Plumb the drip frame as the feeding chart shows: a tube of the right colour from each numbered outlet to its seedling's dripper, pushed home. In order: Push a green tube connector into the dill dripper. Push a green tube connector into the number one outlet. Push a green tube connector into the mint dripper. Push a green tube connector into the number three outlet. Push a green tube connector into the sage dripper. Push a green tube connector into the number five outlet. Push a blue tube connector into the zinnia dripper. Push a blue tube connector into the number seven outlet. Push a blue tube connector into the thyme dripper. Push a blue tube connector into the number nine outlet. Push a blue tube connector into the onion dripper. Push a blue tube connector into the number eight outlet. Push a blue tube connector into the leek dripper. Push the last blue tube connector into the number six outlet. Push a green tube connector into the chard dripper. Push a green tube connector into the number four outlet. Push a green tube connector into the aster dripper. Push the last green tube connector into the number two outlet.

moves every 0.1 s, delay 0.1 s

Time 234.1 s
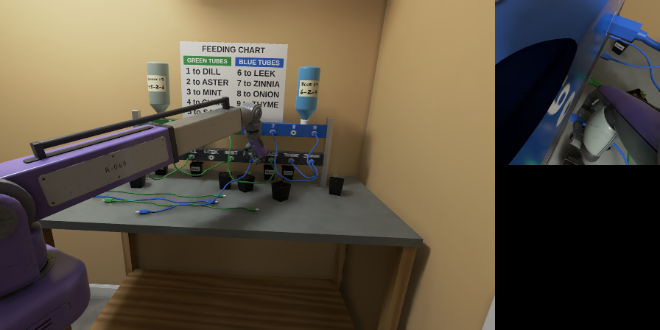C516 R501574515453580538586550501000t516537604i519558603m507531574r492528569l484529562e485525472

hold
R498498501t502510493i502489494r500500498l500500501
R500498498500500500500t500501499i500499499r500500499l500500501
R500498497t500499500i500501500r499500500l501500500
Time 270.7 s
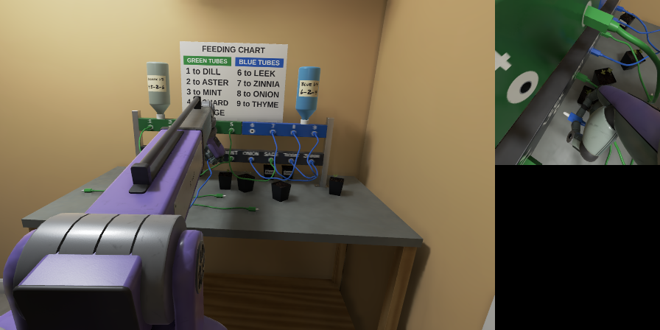C516 R458575510452581535586550501000t519536605i520557603m507531574r492528569l483529562e458525463

R500499498500500499500
hold
hold
hold
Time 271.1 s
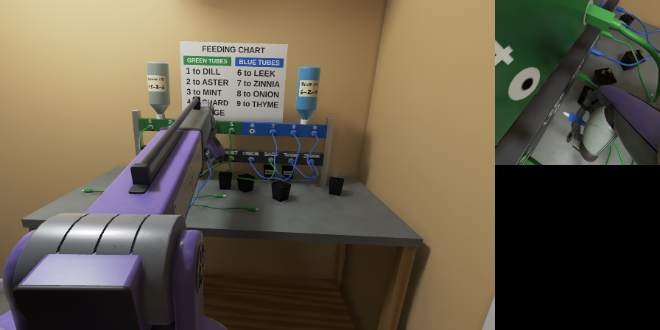C516 R458575509453581535587550501000t519536605i520557603m507531574r492528569l483529562e458525463

hold
hold
R500498498
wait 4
R501498500501500500500
R501498502
R501499504502500501500
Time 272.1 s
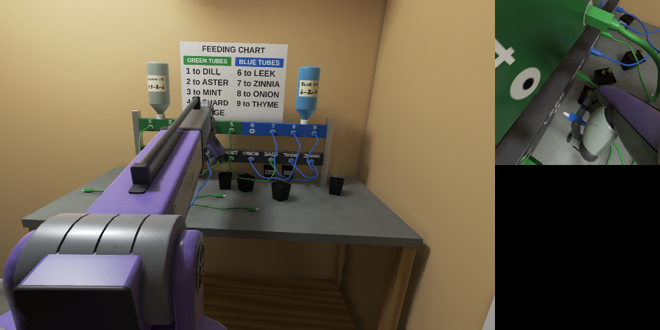C516 R458575510453581535587550502000t519536605i520557603m507531574r492528569l483529562e458525463

R501499505502501501500
R501499504502501500500
R501499504502500500500
R501499503
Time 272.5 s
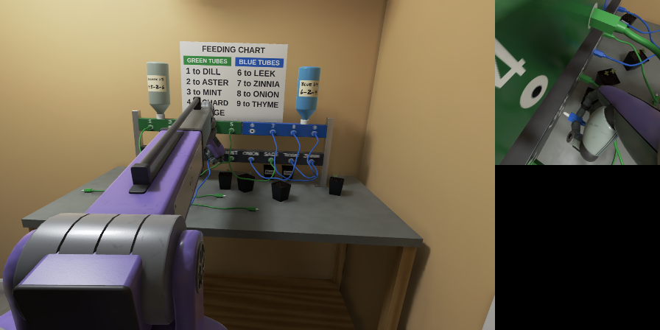C516 R458575512453580538587550502000t519536605i520557603m507531574r492528569l483529562e458526464

R501498503
R501498503
R501499503
R501499503
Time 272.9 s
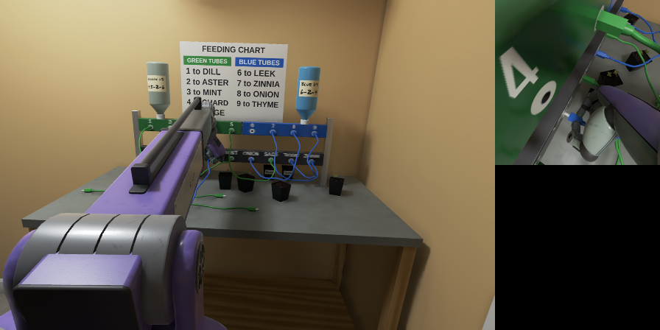C516 R458575514453580538586550503000t518536605i520557603m507531574r492528569l483529562e458526466

hold
hold
R500499499
hold
hold
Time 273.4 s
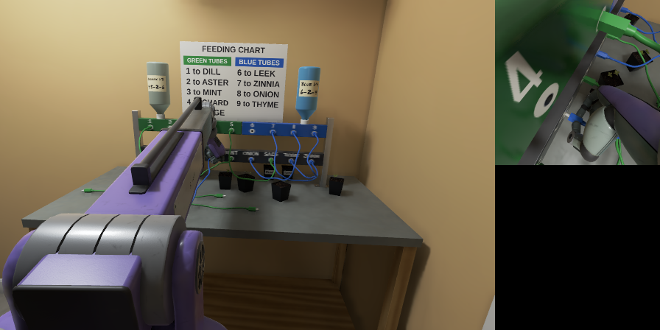C516 R458575514453579538586550503000t518536605i520557603m507531574r492528569l483529562e458526466

hold
hold
hold
R500498500
R499498502
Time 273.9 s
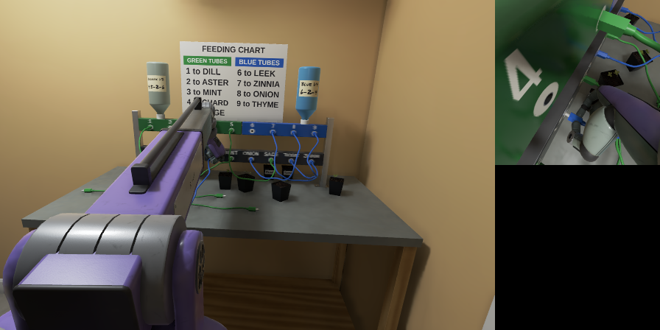C516 R458575514453579538586550503000t518536605i520557603m507531574r492528569l483529562e458526466

R499498504
R499498506
R498498506
R498498507
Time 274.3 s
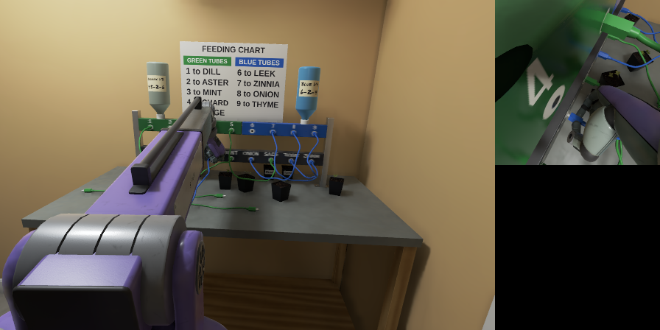C516 R458575515453580538586550502000t518536605i519558603m507531574r492528569l483529562e458526467

R498499509
R499499510
R498499508
hold
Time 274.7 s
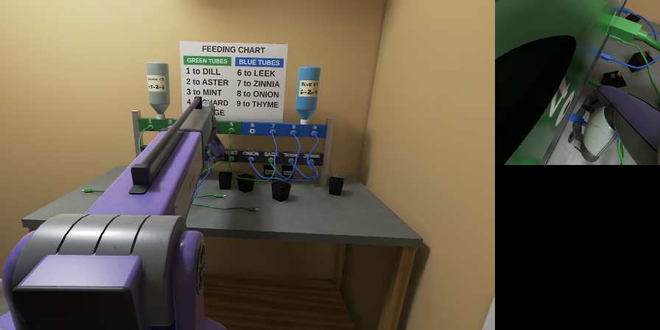C516 R458575517453580538586550502000t516537605i519558603m507531574r492528569l483529562e458526469

R498499506
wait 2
R499499502t502509493i502490494r500500499l500500501
R500498498500500500500t501500500i500499500r500500499l500500499
R500498498t500499500i500501500r500500499l501500500
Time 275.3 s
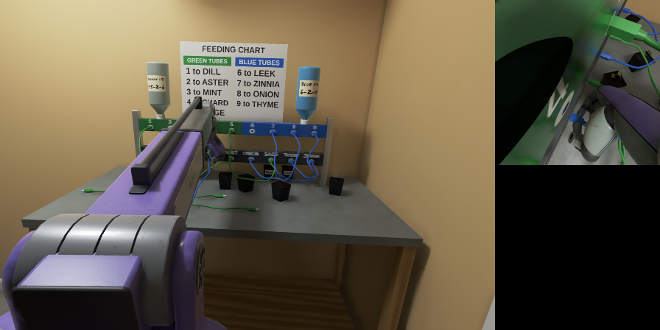C516 R458575517453579538586550502000t517537605i519558603m507531574r492528569l483529562e458526469

R500498498r499500500l501500500
R501497498t499499500i500501500r500500501
R502495497t500498500r499500500
R504492495t499494501i499504501m500500501r500501500l500500501
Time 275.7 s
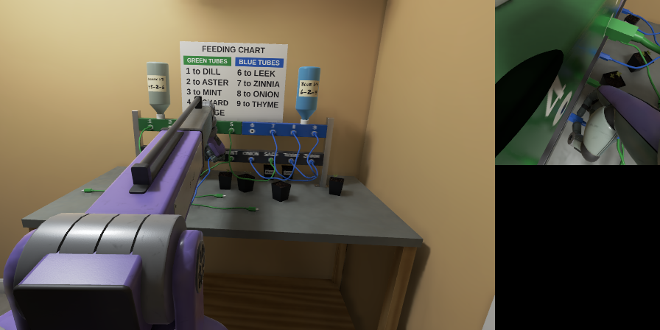C516 R459574516453579538586550502000t516535605i519561604m507531574r492528570l483529561e458525468

R506490494t501493499i499507501m500502507r500501503l500501504
Rm500503508
R502497498m500502506r500501503l500503506
Rm500501503r499501503l500503505
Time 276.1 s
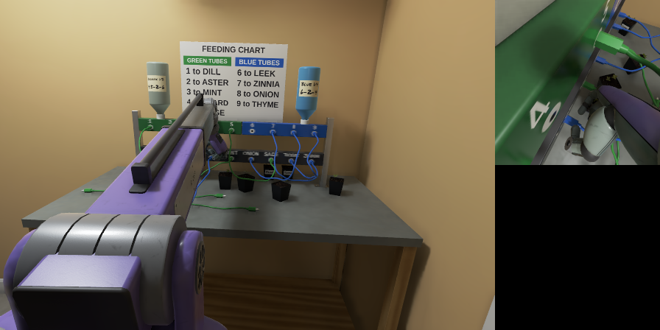C516 R460571515453580538586550502007t517528604i518567605m507533580r492529573l483529565e460523467

Rm500501503r499501503l500502504
R500497497r499501503l500502504
R499493491500500499500m500501503r500501502
R498487483500500497500m499501503
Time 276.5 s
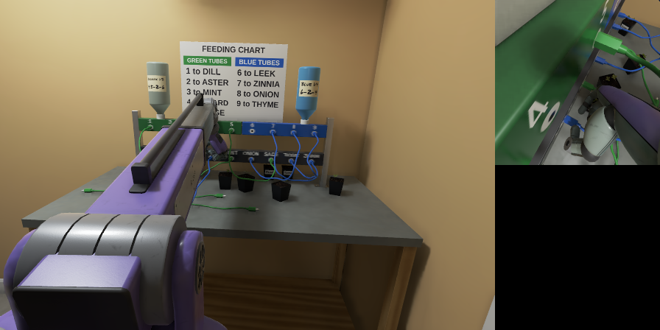C516 R460571514453580538586550502008t517528604i518568605m507534583r491531577l482532569e460523467

R495481474500498496500m499501503
R491477468500495495500m500501502
R485473464499491495500m500501501
R480472462499489494500
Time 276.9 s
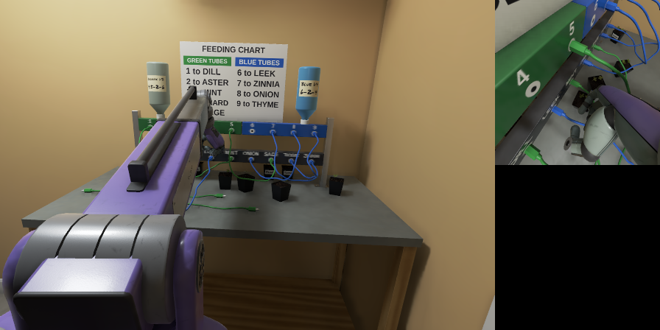C516 R458563503456582536589544506009t517528604i518568605m506535586r492531578l482532570e456517457

R476473462500487493500
R472475462500485493500
R468481463500484492500
R465489465501484492500
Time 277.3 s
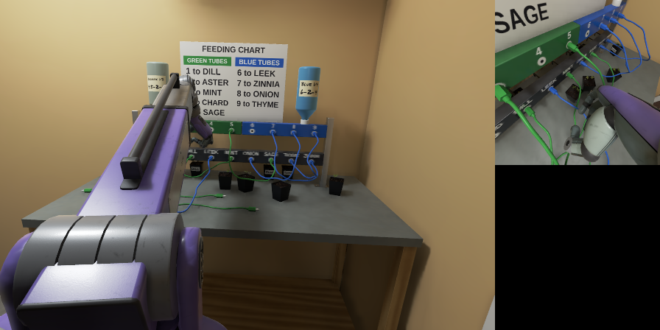C516 R447552487459587528590535524009t517528604i518568605m506536586r492531578l482532570e448509441

R462502468502485491500
R460514471503486491500
R461523475503486491500
R463528478503485492500
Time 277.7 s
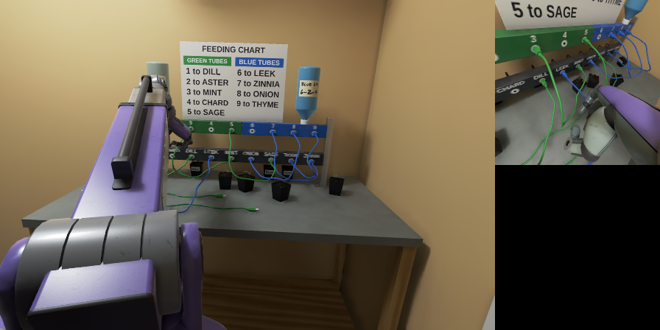C516 R431555473466591523587521545009t517528604i518568605m506536586r492531578l482532570e434511424

R465532479503485492500
R466534480504485493500
R467535481504485494500
R469536481504485495500
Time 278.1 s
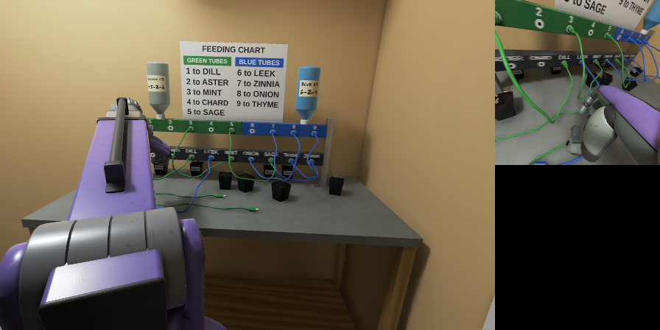C516 R416570464472594522576508564009t517528604i518568605m506536586r492531578l482532570e422525411

R474532485504487496500
R479529488503489497500
R486523491502492499500
R492517494501495500500
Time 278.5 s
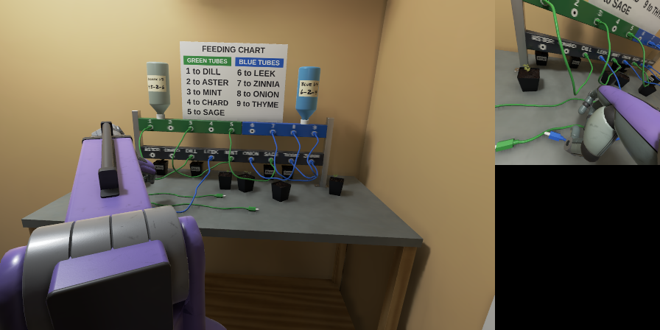C516 R406584458474594522564500577009t517528604i518568605m506536586r492531578l482532570e416539402

R497509497
hold
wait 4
R501500500
hold
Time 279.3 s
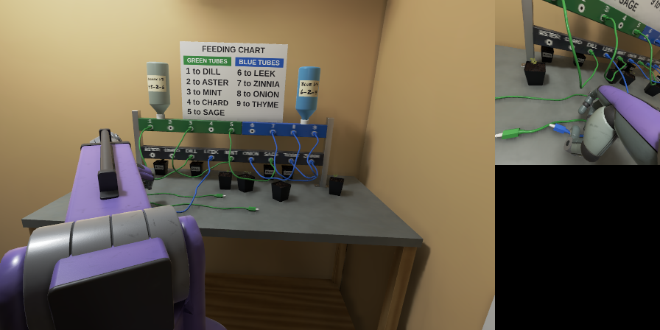C516 R404587457473594521561500579009t517528604i518568605m506536586r492531578l482532570e415543400

hold
hold
R498506502500498500500t500496500i499504501
R496515504500496501500t500493502i499507501
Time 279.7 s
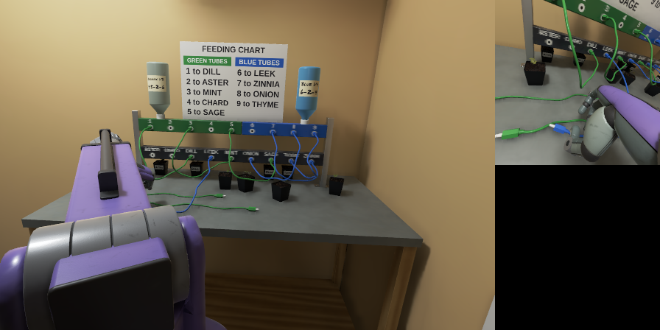C516 R404587457473594521561500579009t517528604i518568605m506536586r492531578l482532570e415543400

R493525506500496501500t499491502i498509500
R491530507500496500500
R493524505
R497516502
